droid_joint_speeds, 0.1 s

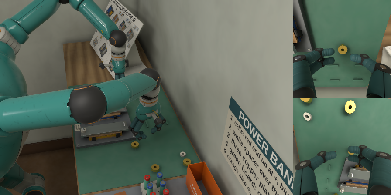R joints 130 60 -107 90 -68 72 35, 559 -171 894, 0 1 -100, -96 -26 0, 24, tips 0 -21 129, 12 20 131, -12 20 131. L joints 140 62 -126 100 -64 59 136, 522 202 864, -1 0 -100, 6 100 0, 33, tips 0 26 129, 12 -24 130, -12 -25 130. Torso joints 395. Base. Camera 331 -1036 1690, 20 79 -58, 97 -24 1

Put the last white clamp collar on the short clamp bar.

[-0.12, -0.21, -0.05, -0.84, 0.20, 0.13, 0.75, 0.80, 0.000, 0.000, 0.000, 0.000, 0.000, 0.000, 0.000, 0.000, 0.000, -0.02, -0.01, -0.04, 0.01, -0.03, -0.05, 0.15, 0.74, 0.000, 0.000, 0.000, 0.000, 0.000, 0.000, 0.000, 0.000, 0.000, 0.000, 0.000, 0.000, 0.00]
